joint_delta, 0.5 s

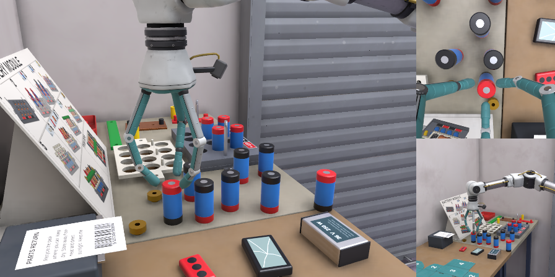R joints 115 9 -111 66 113 -81 -18, 728 -16 81, 0 0 -100, 34 94 0, 40, tips 0 -27 199, 23 13 199, -23 13 199. Torso joints 249. Base. Camera 739 512 320, -13 -94 -31, -99 13 -1

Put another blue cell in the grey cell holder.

R487501498504489511504489t500507500i495497500m505497500
